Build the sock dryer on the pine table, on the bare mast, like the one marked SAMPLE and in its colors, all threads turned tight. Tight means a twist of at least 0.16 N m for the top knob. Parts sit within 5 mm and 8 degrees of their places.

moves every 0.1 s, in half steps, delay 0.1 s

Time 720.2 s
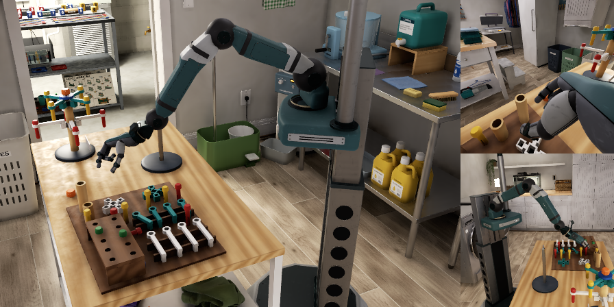C528 R389706615467575443414501552031t515515625i516578625m507544574e490605643

R420530479
R445530487
R471518495500500502500
hold
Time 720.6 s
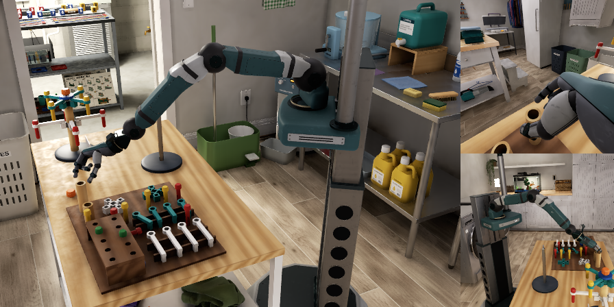C528 R374712610467575443414500551031t515515625i516578625m507544574e486621641

hold
hold
hold
hold
R499514504
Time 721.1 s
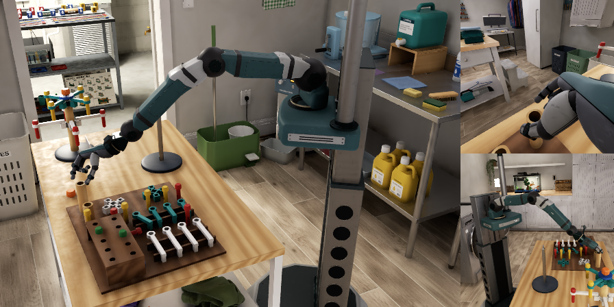C528 R374712610466575443414500550031t515515625i516578625m507544574e486621641

R499530506
R499536506
R498528502
R500516502
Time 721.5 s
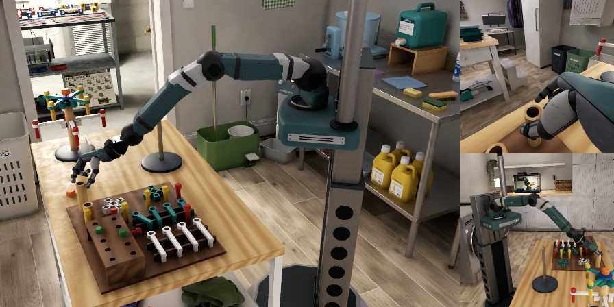C528 R374718611466575443414500551031t515515625i516578625m507544574e485626642

hold
hold
R500500500t500506500i499495500
hold
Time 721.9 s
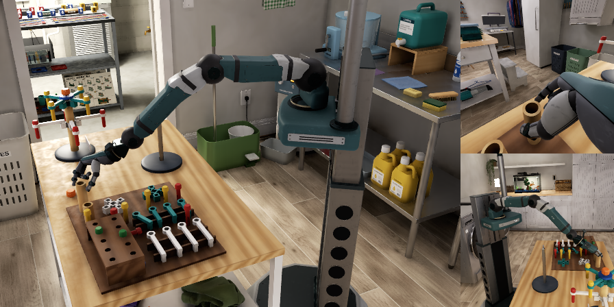C528 R374719611466575443414500551029t515516625i515577625m507544574e485627642

Ri500495500
Rt500505500i500495500
Rt500504500i500495500
Rt500504500i500495500
